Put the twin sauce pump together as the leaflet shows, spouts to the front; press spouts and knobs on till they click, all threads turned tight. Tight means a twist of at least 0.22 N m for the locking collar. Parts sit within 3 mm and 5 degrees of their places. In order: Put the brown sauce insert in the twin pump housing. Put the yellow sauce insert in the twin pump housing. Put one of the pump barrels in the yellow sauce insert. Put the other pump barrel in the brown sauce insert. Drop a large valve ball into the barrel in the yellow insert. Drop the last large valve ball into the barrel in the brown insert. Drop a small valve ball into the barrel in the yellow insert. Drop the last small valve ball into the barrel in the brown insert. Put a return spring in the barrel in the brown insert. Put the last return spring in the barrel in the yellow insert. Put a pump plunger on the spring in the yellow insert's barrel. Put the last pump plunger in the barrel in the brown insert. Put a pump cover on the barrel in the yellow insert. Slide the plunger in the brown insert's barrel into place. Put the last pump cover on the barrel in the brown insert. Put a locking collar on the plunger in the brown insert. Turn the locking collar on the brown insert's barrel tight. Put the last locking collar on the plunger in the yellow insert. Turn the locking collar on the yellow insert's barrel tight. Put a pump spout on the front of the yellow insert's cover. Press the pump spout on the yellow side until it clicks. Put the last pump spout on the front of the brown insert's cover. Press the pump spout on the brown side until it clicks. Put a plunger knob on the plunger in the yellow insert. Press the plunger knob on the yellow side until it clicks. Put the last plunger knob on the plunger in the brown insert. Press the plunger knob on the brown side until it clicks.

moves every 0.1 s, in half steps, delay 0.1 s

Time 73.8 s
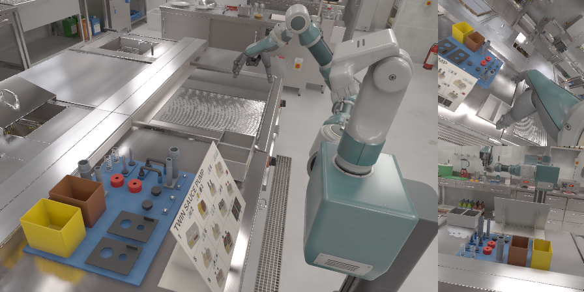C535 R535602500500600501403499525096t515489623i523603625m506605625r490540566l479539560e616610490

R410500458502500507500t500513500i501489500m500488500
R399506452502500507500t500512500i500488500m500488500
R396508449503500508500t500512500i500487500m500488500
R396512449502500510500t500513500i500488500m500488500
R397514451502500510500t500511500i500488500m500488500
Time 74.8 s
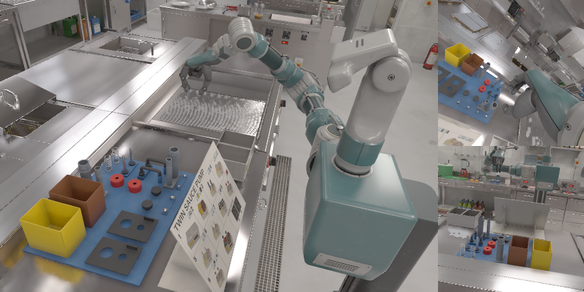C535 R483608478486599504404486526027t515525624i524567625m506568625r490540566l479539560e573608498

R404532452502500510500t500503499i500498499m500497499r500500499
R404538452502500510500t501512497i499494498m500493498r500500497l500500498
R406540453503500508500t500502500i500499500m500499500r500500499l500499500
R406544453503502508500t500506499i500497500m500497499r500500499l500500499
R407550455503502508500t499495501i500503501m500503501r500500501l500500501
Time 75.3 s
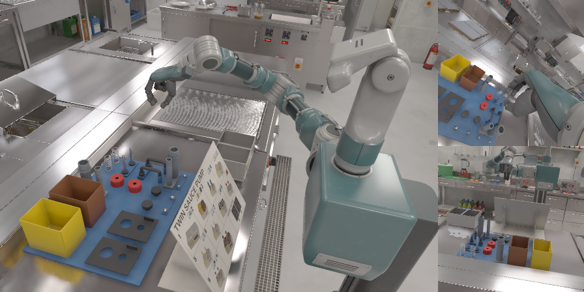C535 R460616468480598506405479525014t516533623i523562624m506562624r490540565l479539559e557611495

R412554456502500510500r500500501
R414560456502500510500t500495501
R420566459502500507500e443530470
R422572460502500507500e449528470
R426576464503500508500
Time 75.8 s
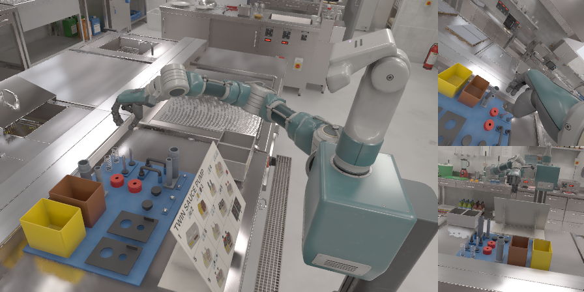C535 R436630457474596507407473525021t515528624i523565625m506565625r490540566l478539559e539617488

R433584466502500507500
R440590470502500507500
R449596473
R457602475501502504500
R464606479501502504500e480546469
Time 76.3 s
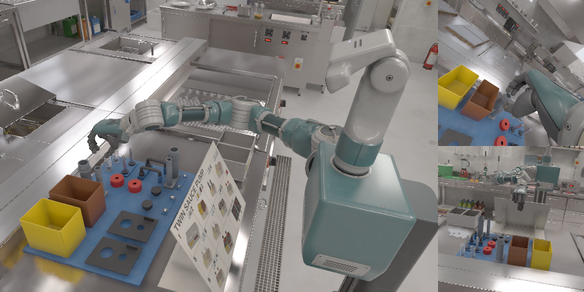C535 R419652450469595508409468525022t515528624i523565625m506565625r490540566l478539559e528628479

R476606485501500504500
R484600490
R494584492
R499562496
R501534496
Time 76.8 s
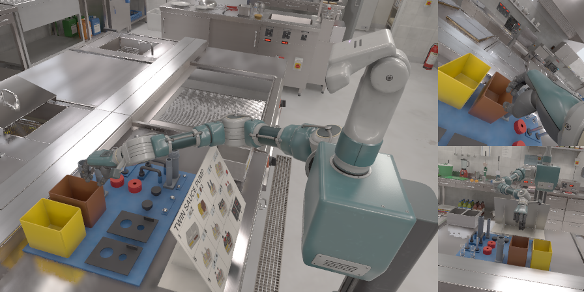C535 R412678447468594509409466525022t515528624i523565625m506565625r490540566l478539559e525639472

hold
hold
R501498499
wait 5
R503496494
hold
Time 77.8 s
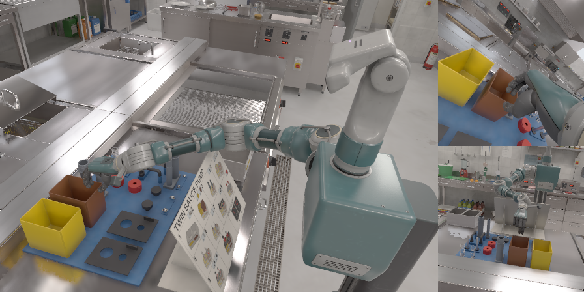C535 R412682447467594509409466525022t515528624i523565625m506565625r490540566l478539559e526642471

hold
R503498497
hold
R503502497
R500516500
R496532501501500501500
R496540501e498514490
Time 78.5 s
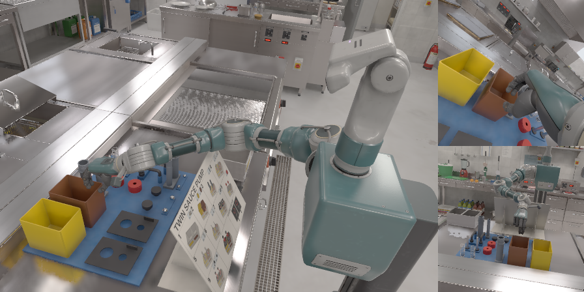C535 R412683446467594509409466525022t515528624i523565625m506565625r490540566l478539559e526642471

R500540497e500512492
R503536497
R506534494
R506528494
hold
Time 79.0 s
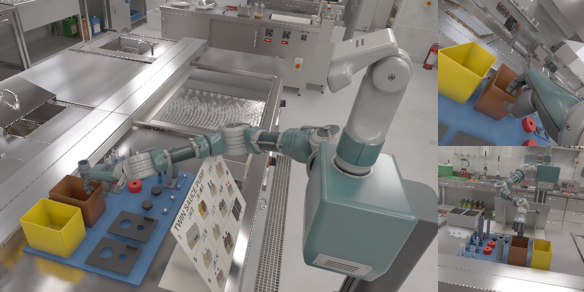C535 R411690448466593510410464525022t515528624i523565625m506565625r490540566l478539559e525645469

hold
Rt500503500i500498500m500497500
R500500497500500500500t500505500i500496500m500495500
Ri500496500
Rt500504500i500496500m500495500
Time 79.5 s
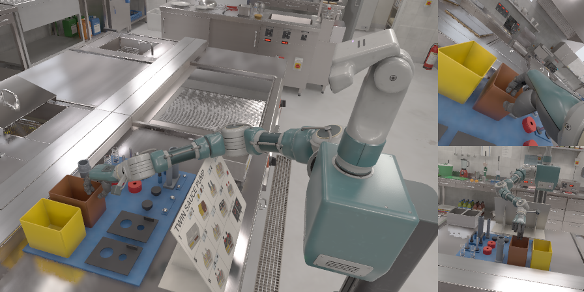C535 R410690448465593510410463525017t515530624i523563625m506562625r490540566l478539559e525645469

R504512496t500504500i500496500m500495500
Rt500504500i500495500m500495500
R499500499500500500500t500504500i500495500m500495500
Rt500499500i500495500m500495500e497490503
Ri500495500m500496500
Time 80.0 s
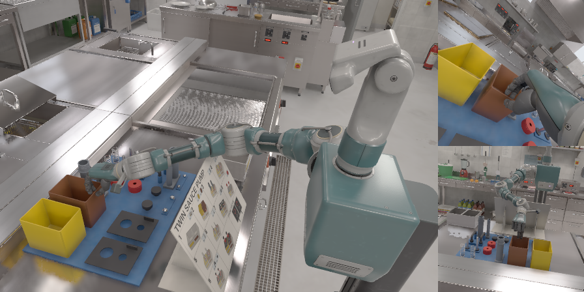C535 R410688448464593510411462526004t515535625i523555625m506554625r490540566l478539559e525644469

Rt500503499i500500499m500500499e497484506
Rt500507499i500500499m500500499r500500498l500500499
Rm500500499r500500497l501500497
Rt500505499r500500497
Ri500499500m500497499r500500497l501500497
